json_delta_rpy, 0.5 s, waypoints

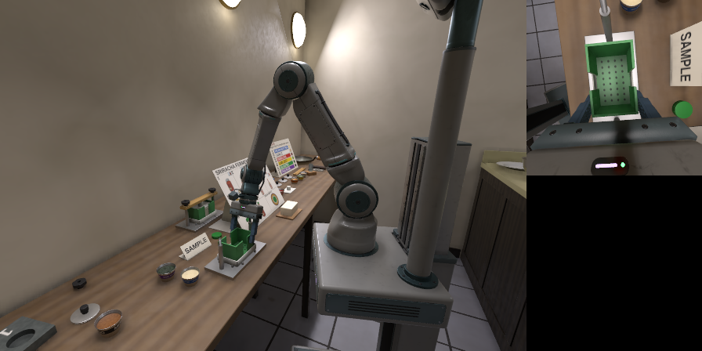R 423 -34 66, 12 32 -94, 94 -34 0, 72. Base. Camera 226 736 516, 15 -95 -27, -99 -15 -1

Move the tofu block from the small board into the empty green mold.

{"arm": {"position": {"x": -0.9, "y": -1.0, "z": 11.2}, "rotation": {"roll": -0.1, "pitch": 0.0, "yaw": 0.0}, "grip": 0.79}}
